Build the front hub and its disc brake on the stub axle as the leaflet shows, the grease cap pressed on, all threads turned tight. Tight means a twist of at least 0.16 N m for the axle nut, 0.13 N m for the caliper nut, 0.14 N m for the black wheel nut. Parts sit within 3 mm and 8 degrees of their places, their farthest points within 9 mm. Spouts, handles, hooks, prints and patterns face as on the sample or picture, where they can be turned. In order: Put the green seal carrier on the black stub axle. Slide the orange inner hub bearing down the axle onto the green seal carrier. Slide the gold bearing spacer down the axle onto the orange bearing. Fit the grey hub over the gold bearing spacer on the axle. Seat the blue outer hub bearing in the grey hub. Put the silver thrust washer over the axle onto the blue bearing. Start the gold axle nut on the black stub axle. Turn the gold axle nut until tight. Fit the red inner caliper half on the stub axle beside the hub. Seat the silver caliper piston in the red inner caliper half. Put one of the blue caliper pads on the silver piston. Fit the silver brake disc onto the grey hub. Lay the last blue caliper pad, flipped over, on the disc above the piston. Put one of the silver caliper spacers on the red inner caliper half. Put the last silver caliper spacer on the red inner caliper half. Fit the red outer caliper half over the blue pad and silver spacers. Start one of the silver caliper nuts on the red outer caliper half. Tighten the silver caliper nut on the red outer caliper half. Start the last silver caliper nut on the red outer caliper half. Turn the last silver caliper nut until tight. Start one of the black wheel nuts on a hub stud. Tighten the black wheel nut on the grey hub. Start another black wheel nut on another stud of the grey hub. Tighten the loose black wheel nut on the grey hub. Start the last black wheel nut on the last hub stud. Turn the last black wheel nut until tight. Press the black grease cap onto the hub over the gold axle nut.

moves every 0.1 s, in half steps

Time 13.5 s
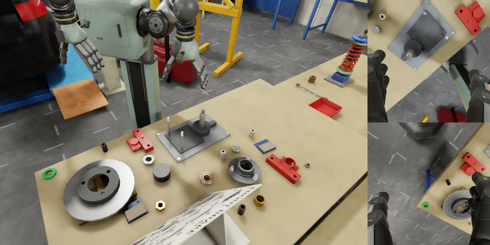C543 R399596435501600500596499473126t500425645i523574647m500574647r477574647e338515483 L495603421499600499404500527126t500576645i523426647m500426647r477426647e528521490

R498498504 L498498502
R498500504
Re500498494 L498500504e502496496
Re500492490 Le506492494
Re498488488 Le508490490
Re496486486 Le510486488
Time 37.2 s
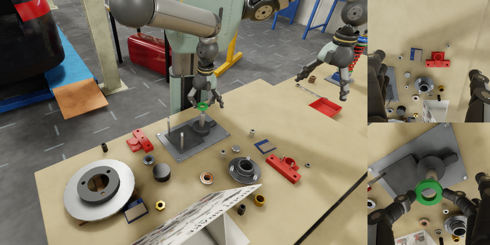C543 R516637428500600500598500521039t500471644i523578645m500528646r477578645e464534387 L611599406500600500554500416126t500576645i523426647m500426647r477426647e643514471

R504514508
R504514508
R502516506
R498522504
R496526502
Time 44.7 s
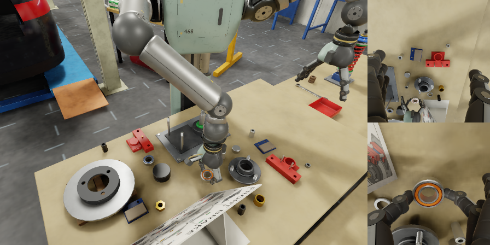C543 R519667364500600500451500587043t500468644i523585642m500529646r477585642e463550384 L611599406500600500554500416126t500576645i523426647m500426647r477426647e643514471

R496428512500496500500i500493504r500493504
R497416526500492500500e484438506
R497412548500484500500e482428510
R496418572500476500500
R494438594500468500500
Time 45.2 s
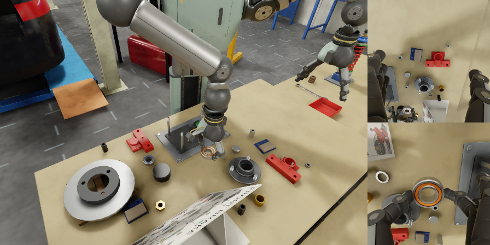C543 R519646377500600499439501579043t500468644i523579645m500529646r477579645e457533386 L611599406500600500554500416126t500576645i523426647m500426647r477426647e643514471

R493460608500462500500
R495474614502460500500
R495478614502460500500
R495478614502460500500e520474510
R495478614500462500500e530474511
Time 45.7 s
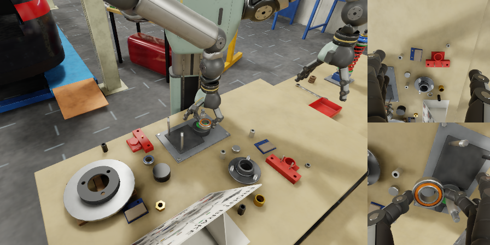C543 R517639407500600500414500551043t500468644i523579645m500529646r477579645e458525389 L611599406500600500554500416126t500576645i523426647m500426647r477426647e643514471

R495478606500464500500e534478511
R494482594502468500500e534484511
R496490574502474500500e534492509
R495498558500480500500e534500507
R495506536500488500500e522506501
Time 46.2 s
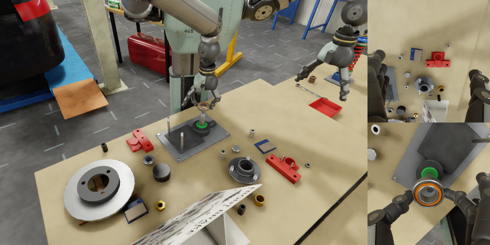C543 R517637428500600499404500528043t500468644i523579645m500529646r477579645e469521392 L611599406500600500554500416126t500576645i523426647m500426647r477426647e643514471

R498512518e512510498
R498508506e506510498
Re500502498
hold
hold
R500508502
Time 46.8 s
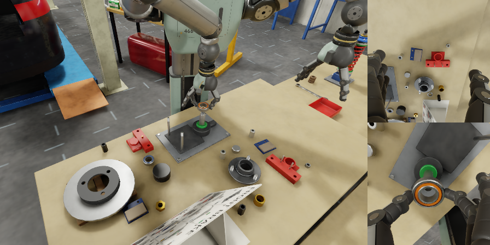C543 R517638429500600500404500527043t500468644i523579645m500529646r477579645e471523392 L611599406500600500554500416126t500576645i523426647m500426647r477426647e643514471

R500520502500500502500
R498530502
R498530502
R498526504
R498522502
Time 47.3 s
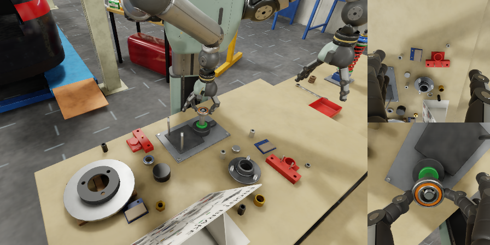C543 R517646430499600500404499527043t500468644i523579645m500529646r477579645e474529390 L611599406500600500554500416126t500576645i523426647m500426647r477426647e643514471

R498524502
R498532502
R498540502
R498544502
R498540502
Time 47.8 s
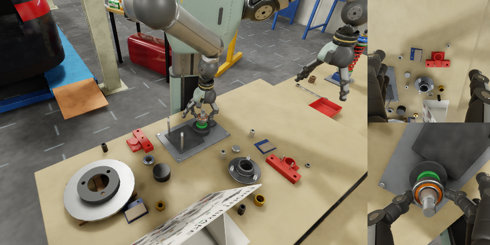C543 R517655430499600500404499527043t500468644i523579645m500529646r477579645e477537389 L611599406500600500554500416126t500576645i523426647m500426647r477426647e643514471

R498532502e512522500
R498524502
R498524502
R498524502
R498520502
